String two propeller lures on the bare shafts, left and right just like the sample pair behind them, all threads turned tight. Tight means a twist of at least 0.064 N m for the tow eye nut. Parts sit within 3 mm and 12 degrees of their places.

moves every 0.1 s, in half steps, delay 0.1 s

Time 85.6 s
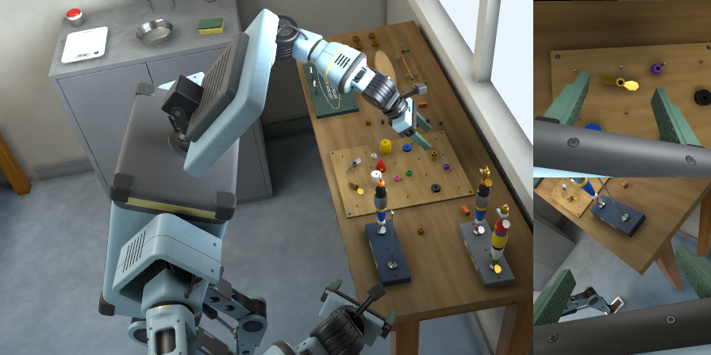C544 R511763426529560575581526448110e427738349 L570795575561578489482500402068e474727620

hold
L510514497
L521530493501498498500
L522540492
L519540492
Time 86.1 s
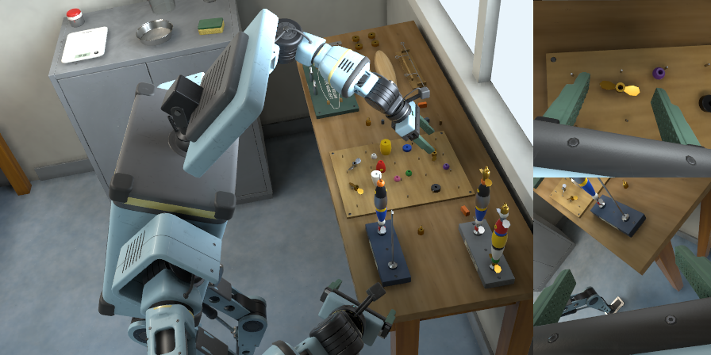C544 R511763426529560575581526448110e427738349 L573800574562578490483500401068e477729618

L514538496
L507534498
L503526500
L500518500
L500510500
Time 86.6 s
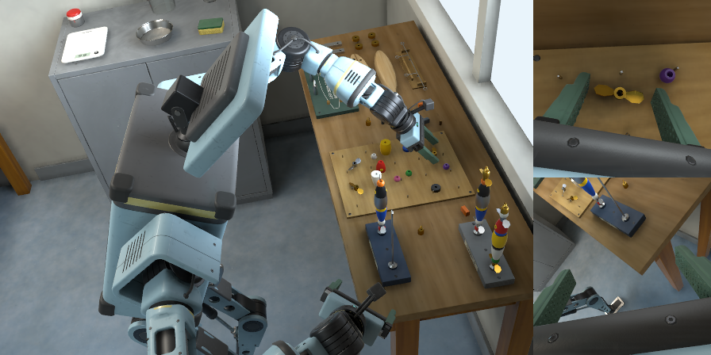C544 R511763426529560575581526448110e427738349 L575808574562578490483500401068e480734614

hold
hold
hold
L500500500500500500497
hold
L500500500500500500497
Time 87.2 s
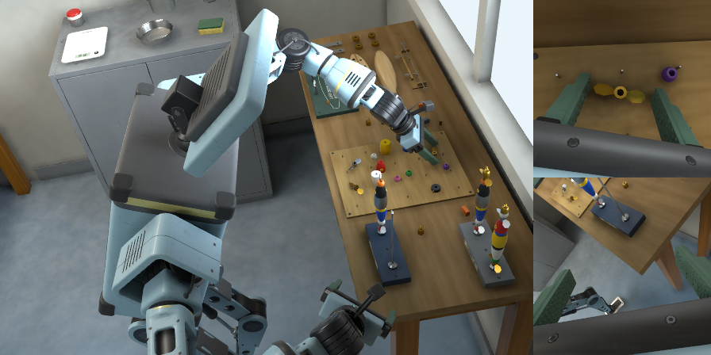C544 R511763426529559575581526448110e427738349 L575809573562578490483500401065e480735614

hold
L500500500500500500497
hold
L500500500500500500497
hold
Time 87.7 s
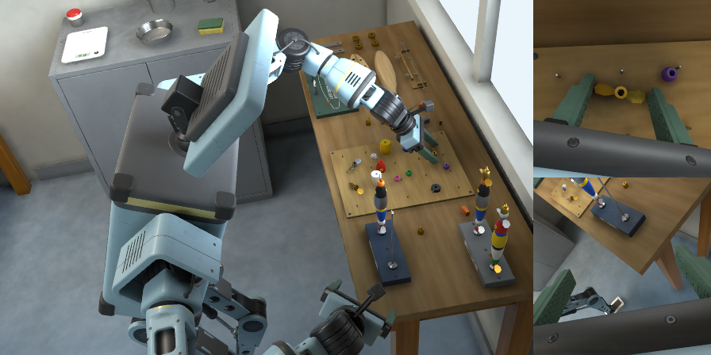C544 R511763426529560575581526448110e427738349 L575809573562578490483500401059e481735614

L500500500500500500497
hold
L500500500500500500497
hold
L500500500500500500497
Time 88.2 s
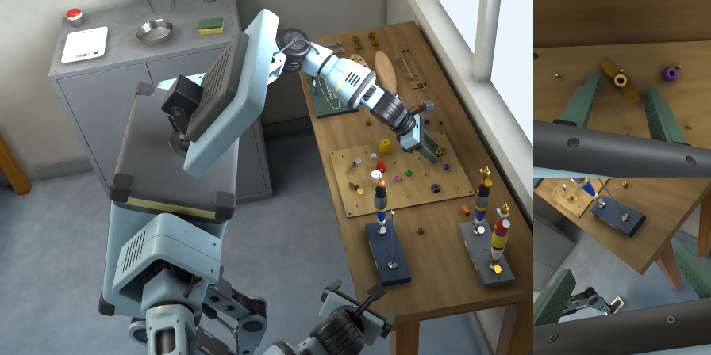C544 R511763426529560575581526448110e427738349 L575809573562578490483500401050e481735614

hold
L500500500500500500497
hold
L500500500500500500497
hold
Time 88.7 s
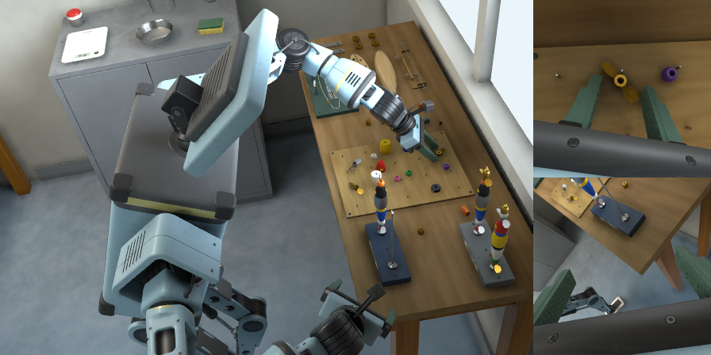C544 R511763426529560575581526448110e427738349 L575809573562578490483500401044e481735614

L500500500500500500497
hold
L500500500500500500497
hold
L500500500500500500497
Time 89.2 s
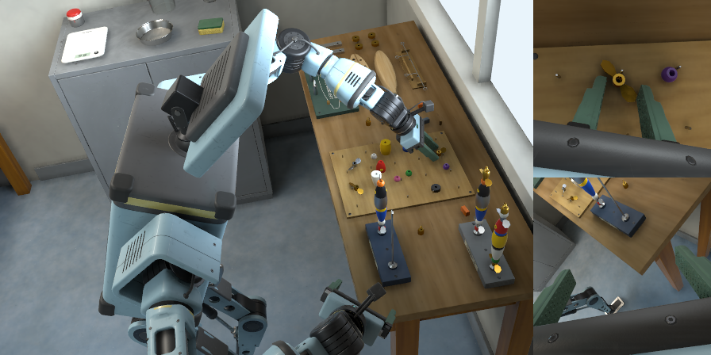C544 R511763426529560575581526448110e427738349 L575809573562578490483500401035e481735614

hold
L500500500500500500497
hold
L500500500500500500497
hold
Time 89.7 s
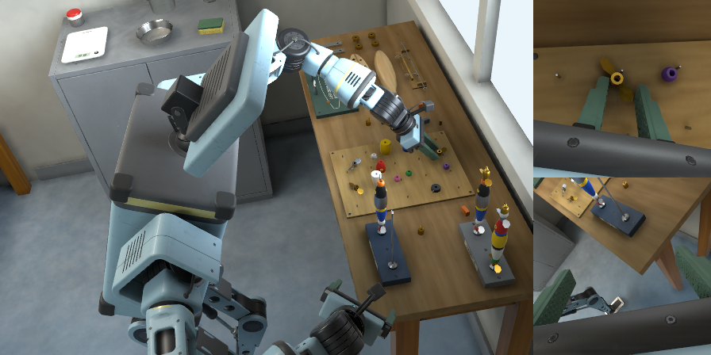C544 R511763426529560575581526448110e427738349 L575809573562578490483500401029e481735614

L500500500500500500497
hold
L500500500500500500497
hold
L500500500500500500497
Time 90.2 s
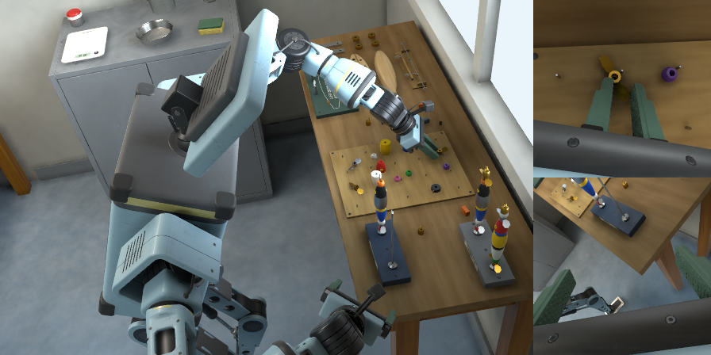C544 R511763426529560575581526448110e427738349 L575809573562578490483500401020e481735614

hold
L500500500500500500497
hold
L500500500500500500497
hold
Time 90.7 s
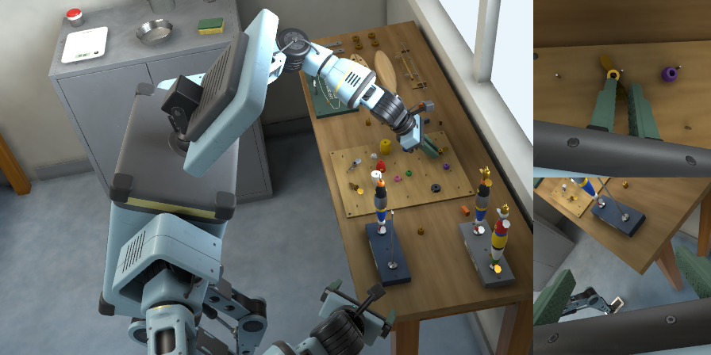C544 R511763426529560575581526448110e427738349 L575809573562578490483500401014e481735614

L500500500500500500497
hold
L500502500500500500497
hold
hold
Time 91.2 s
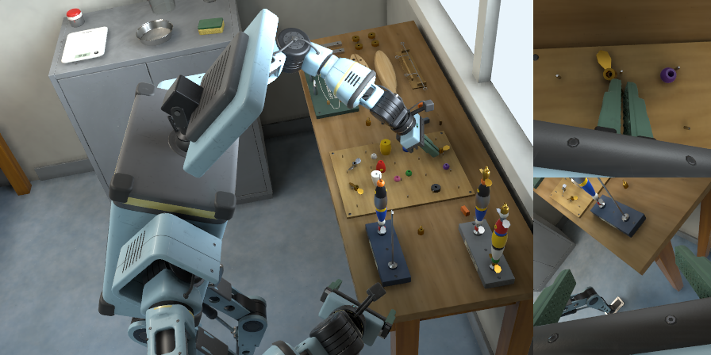C544 R510763426529559575581526448110e427738349 L575808573562577490483500401003e480734614

hold
L500498500
hold
hold
hold
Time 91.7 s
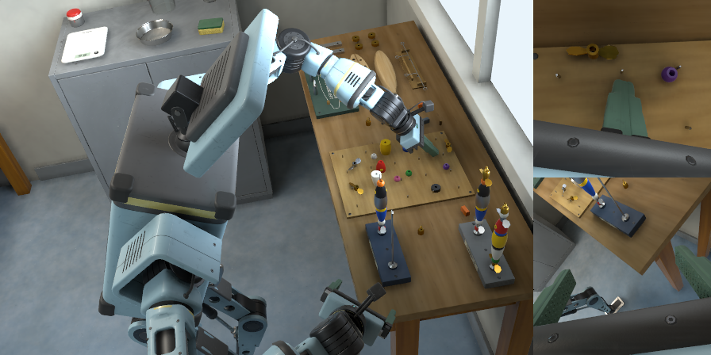C544 R511763426529559575581526448110e427738349 L575809573562578490483500401000e480735614

L507488508500494500540e502488497
L512476514500486500540
L519462521500478500540
L523458526500472500540
L523456526500472500539
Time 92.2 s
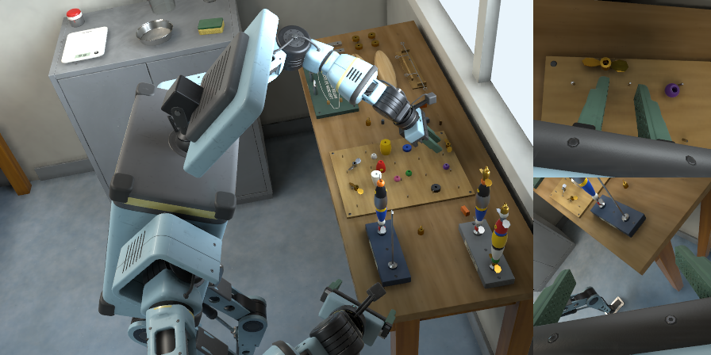C544 R511763426529559575581526448110e427738349 L578803577563578497495500400036e481732613

L518462522500476500500
L515470517500482500500
L510480510500488500500
L505490507
hold
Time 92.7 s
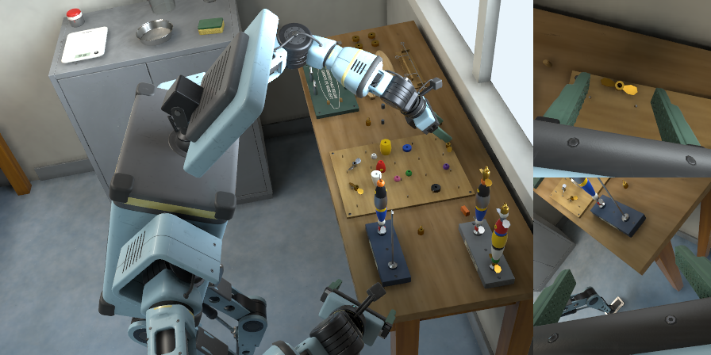C544 R511763426529560575581526448110e427738349 L582795581562578508512500401068e483729611

L500500500
hold
L501504498
L511516499498504499500
L518530499497508500500e514512486
L521542499497510500500
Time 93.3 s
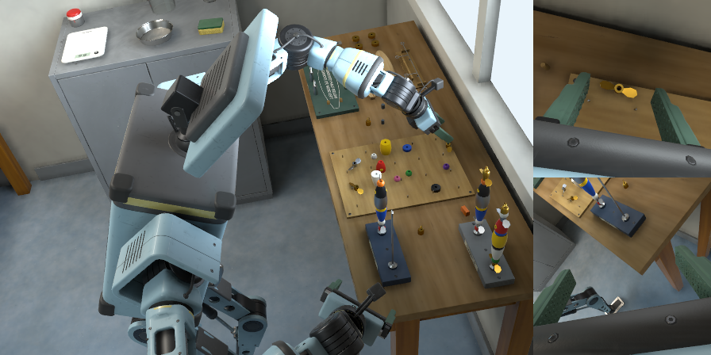C544 R511763426529559575581526448110e427738349 L584798581563578506510499401068e483730610

L520542498498512499500
L511542499
L507534501
L503528500
L500520500
